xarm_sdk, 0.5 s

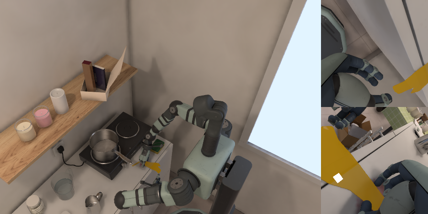R 456 -57 797, 0 0 -100, -15 99 0, 19, tips 14 18 91, 14 60 91, 5 38 52, -8 36 47. L 326 -15 807, 33 -94 -8, 3 -8 100, 23, tips 13 -22 105, 20 -58 105, 5 -57 105, -9 -34 55. Camera -160 812 2466, 36 -59 -73, -84 -55 4
right.set_servo_cartesian([456.3, -57.5, 797.5, 179.9, 0.1, -171.6])
right.set_gripper_position(197)
right.move_thumb(14.3, 17.6, 90.6)
right.move_index(13.9, 59.9, 91.1)
right.move_middle(5.2, 37.9, 52.4)
right.move_ring(-8.3, 35.8, 47.0)
left.set_servo_cartesian([325.6, -15.4, 807.4, 94.6, 0.1, 19.2])
left.set_gripper_position(246)
left.move_thumb(12.7, -21.7, 104.6)
left.move_index(19.7, -57.8, 105.3)
left.move_middle(5.5, -57.4, 105.3)
left.move_ring(-8.6, -34.0, 55.4)

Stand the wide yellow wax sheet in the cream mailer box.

right.set_servo_cartesian([455.7, -58.4, 795.7, 180.0, -0.1, -171.7])
right.set_gripper_position(36)
right.move_thumb(14.2, 23.5, 88.7)
right.move_index(14.9, 53.0, 89.0)
right.move_middle(5.2, 37.9, 52.3)
right.move_ring(-8.3, 35.8, 46.9)
left.set_servo_cartesian([355.7, -58.8, 805.1, 94.6, 0.2, 20.2])
left.set_gripper_position(108)
left.move_thumb(13.5, -32.7, 102.1)
left.move_index(19.2, -50.9, 104.4)
left.move_middle(5.0, -50.4, 103.5)
left.move_ring(-8.5, -34.0, 53.6)
